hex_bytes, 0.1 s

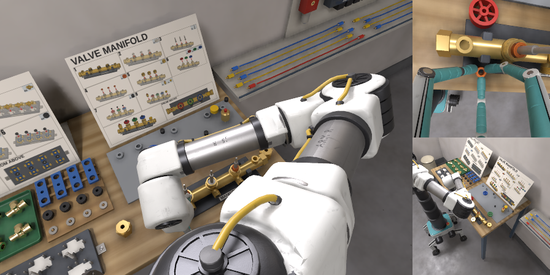R -90 746 267, 0 97 25, 99 -2 11, 13, tips 0 -14 199, 11 6 199, -11 7 199. Base. Camera 769, -3 81 59, 100 3 0

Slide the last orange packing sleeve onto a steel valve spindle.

8278097587E37B1806FF6800800800800800800800800800800800800
